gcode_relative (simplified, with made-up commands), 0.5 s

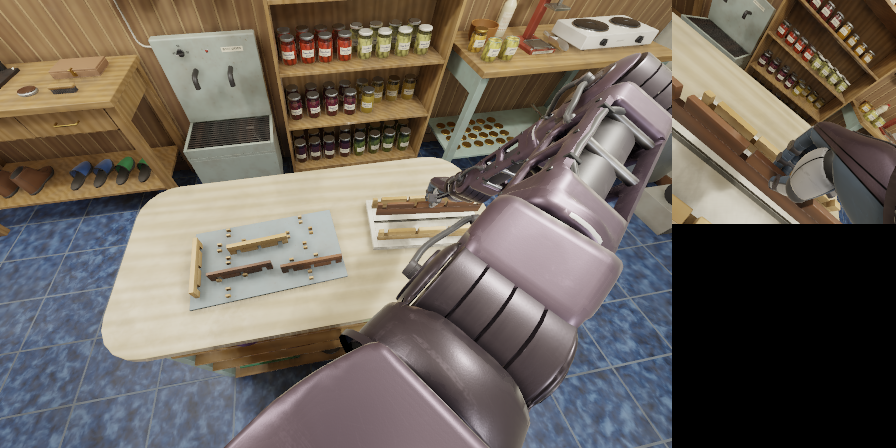R 259 -587 101, 2 0 -100, 76 -65 2, 3, tips 13 32 105, 19 47 106, 6 47 106, -8 34 49, -17 32 45. Base. Head -44 55. Camera 102 -55 679, 41 -40 -82, -70 -72 0

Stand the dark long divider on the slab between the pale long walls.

G91 G1 X-0.7 Y-0.2 Z-28.3 A0.2 B-2.2 C0.0 S0.0
